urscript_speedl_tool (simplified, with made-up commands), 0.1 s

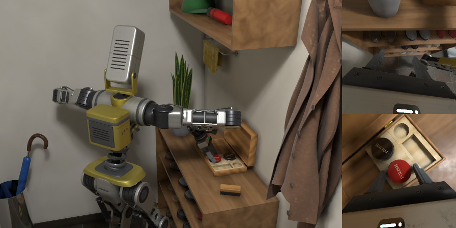R 215 1008 1689, 53 84 -11, -20 0 -98, 74. L -203 959 1961, 64 76 2, -1 4 -100, 75. Base. Camera 1054, 0 41 91, 100 1 0

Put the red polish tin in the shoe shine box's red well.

right: speedl(in_tool([0.007, 0.001, -0.013, 0.00, 0.00, 0.00]), a=5)
right: rq_move(84)
left: speedl(in_tool([0.000, 0.000, 0.000, 0.00, 0.00, 0.00]), a=5)
left: rq_move(80)
set_base([0.000, 0.000, 0.00])
